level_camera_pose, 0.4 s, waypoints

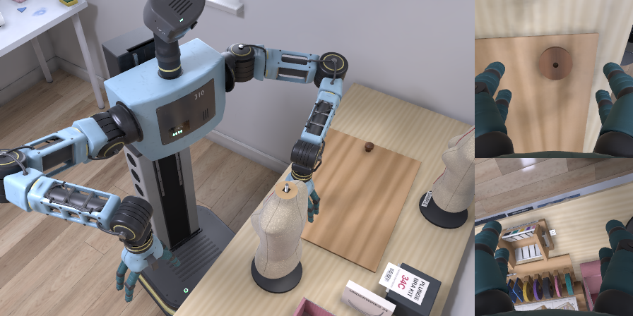R -207 943 504, 0 100 0, 75 0 66, 112, tips 19 -66 131, 19 66 131, -19 66 131, -19 -66 131. L 174 1114 823, -4 100 -5, -83 -1 55, 108, tips 19 62 131, 19 -62 131, -19 -62 131, -19 62 132. Base. Camera 1996, 0 74 68, 100 0 0
R448736376500600500575500566112t500500500i500500500m500500500r500500500 L544779456496600495417499555108t500500500i500500500m500500500r500500500 B500500500

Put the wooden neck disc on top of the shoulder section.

L542782456499600500417500556109t500501500i500499500
